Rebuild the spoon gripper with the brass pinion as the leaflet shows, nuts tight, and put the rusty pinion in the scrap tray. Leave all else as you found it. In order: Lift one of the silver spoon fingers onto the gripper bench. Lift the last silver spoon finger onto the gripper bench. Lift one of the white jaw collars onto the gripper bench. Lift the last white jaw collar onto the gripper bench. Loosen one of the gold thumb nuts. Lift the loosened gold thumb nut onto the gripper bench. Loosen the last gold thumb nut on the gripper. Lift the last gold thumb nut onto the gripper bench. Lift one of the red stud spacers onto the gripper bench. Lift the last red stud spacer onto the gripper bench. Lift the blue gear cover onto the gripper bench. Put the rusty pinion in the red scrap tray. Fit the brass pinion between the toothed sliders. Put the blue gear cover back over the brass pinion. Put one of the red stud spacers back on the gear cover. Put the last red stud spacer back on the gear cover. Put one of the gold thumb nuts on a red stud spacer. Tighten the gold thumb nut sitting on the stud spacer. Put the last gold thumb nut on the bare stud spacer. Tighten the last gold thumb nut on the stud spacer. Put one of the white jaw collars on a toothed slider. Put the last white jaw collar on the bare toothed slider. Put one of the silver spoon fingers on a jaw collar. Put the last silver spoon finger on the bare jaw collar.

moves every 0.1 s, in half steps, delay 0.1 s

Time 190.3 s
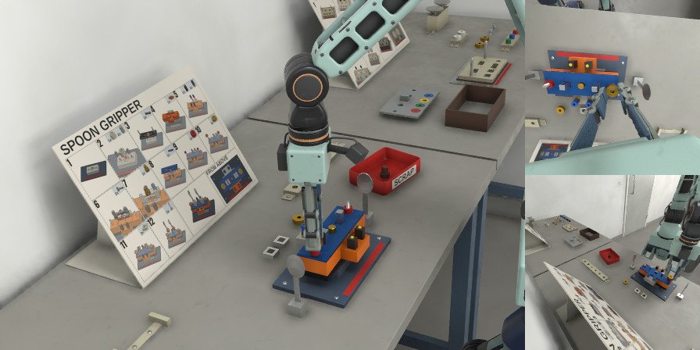C529 R511676515500600500474500403025e583555516

R500500500500606500500
R500500500500604500500
R500500500500604500500
R500500500500606500500
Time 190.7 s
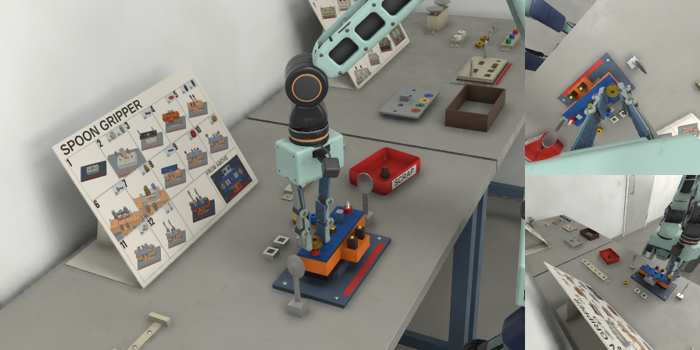C529 R511676515500600500413500450025e583555513

R500500500500604500500
R500500500500606500500
R500500500500604500500
R500500500500604500500
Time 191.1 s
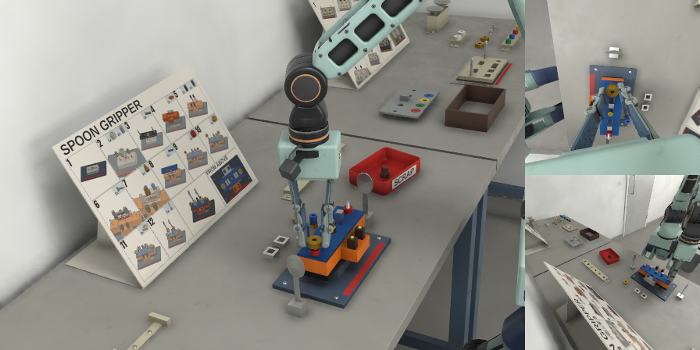C529 R511676515500600500406500535025e583555510

R500500500500606500500
R500500500500606500500
R500500500500580500500
R500500500500538500500
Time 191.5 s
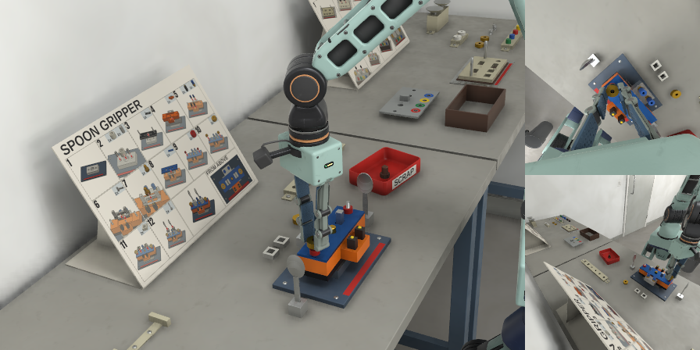C529 R511676515500600500453500588025e582555507

hold
hold
R498500501500500500510
R498500501500500500507
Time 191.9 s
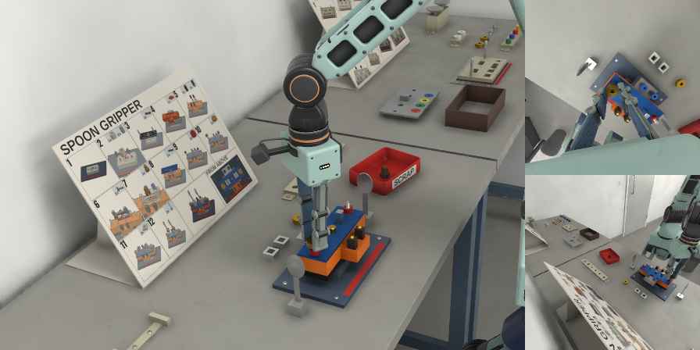C529 R511676515500600500457500590025e582555506

hold
hold
R502500499500492500500
R502500499500456500500
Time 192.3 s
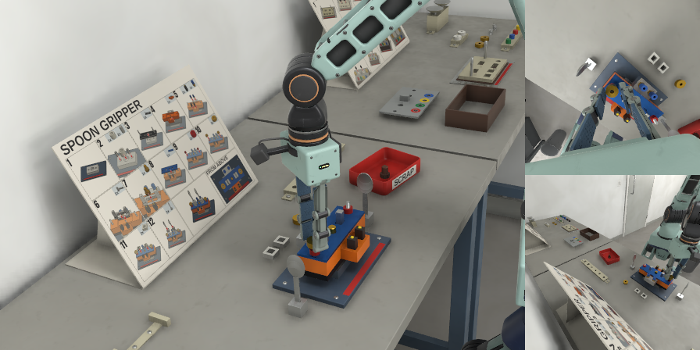C529 R511676515500600500455500589032e582555506

R500500500500418500500
R500500500500398500500
R500500500500394500500
R500500500500394500500
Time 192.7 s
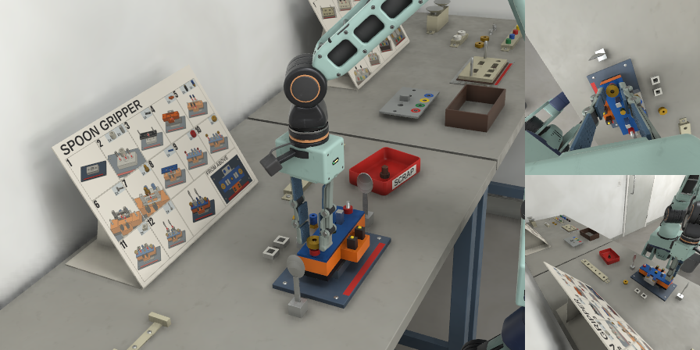C529 R511676515500600500409500541032e583555509

R500500500500394500500
R500500500499396498500
R500500500499394498500
R500500500500394500500
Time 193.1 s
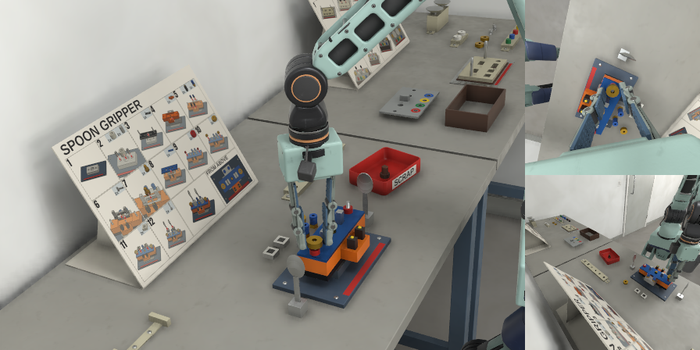C529 R511676515500600500407500463032e582555513

R500500500500398500500
R501500502500398500500
R500502500500396500500
R500500500500394500500
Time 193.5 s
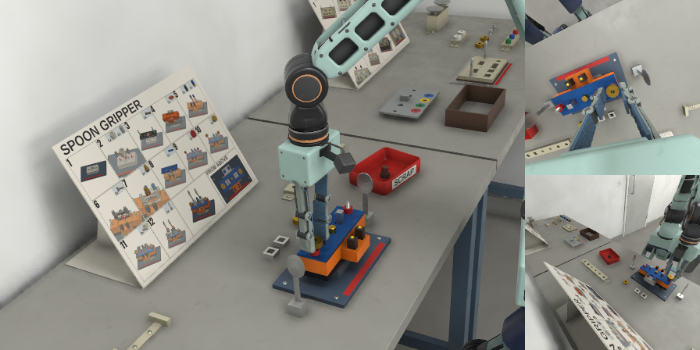C529 R512677515500600500450500413032e583555515

R500500500500396500500
R500500500500398500500
R500500500499396498500
R500500500499394498500
